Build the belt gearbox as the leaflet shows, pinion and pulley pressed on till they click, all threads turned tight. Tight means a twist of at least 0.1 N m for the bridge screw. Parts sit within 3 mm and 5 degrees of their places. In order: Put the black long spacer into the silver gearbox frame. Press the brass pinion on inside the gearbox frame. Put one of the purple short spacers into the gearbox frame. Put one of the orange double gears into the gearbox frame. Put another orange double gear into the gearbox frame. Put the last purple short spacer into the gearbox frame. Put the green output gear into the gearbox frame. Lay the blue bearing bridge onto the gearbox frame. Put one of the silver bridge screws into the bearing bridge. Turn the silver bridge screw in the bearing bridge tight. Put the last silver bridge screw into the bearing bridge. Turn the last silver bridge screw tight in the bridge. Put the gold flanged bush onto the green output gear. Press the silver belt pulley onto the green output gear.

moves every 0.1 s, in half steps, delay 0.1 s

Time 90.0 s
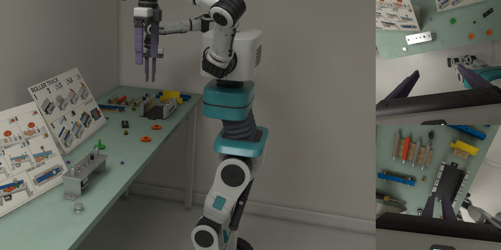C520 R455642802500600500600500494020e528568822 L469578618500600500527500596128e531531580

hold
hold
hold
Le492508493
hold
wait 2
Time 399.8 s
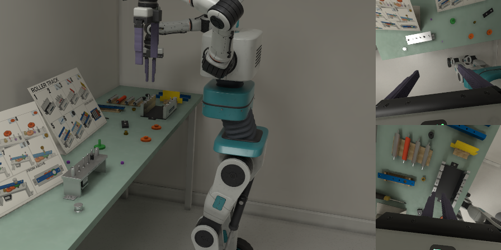C520 R455642802500600500600500494020e528568822 L469578618500600500527500596128e529533578

hold
hold
hold
Le493506495
hold
hold
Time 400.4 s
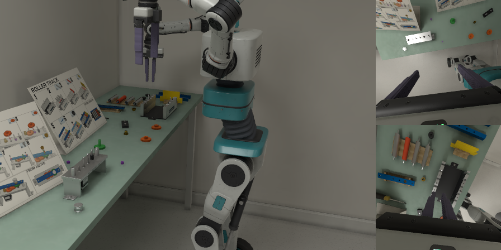C520 R455642802500600500600500494020e527568822 L468578618500600500527500596128e528534578

hold
hold
Le506492507
Le519478518
Le525472525
Le519480518
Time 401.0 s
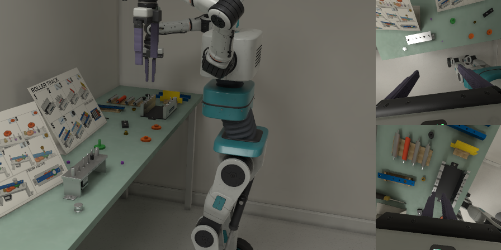C520 R455642802500600500600500494020e527568822 L468579617500600500527500596128e530532579

hold
hold
hold
hold
Le496506494
hold
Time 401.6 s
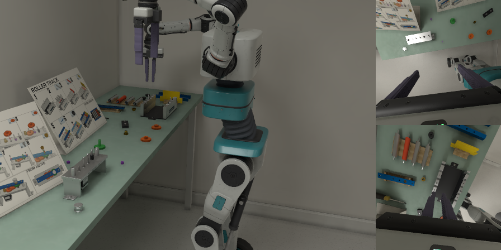C520 R455642802500600500600500494020e527568822 L469579618500600500527500596128e532529581

hold
hold
Le494506493
hold
Le494508493
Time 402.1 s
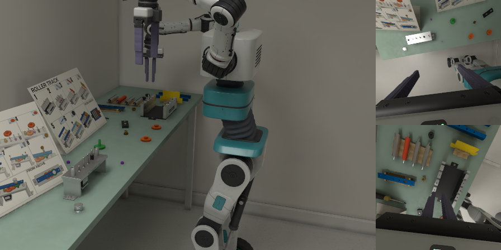C520 R455642802500600500600500494020e527568822 L469578618500600500527500596128e531531580

hold
hold
hold
hold
Le495506496
hold
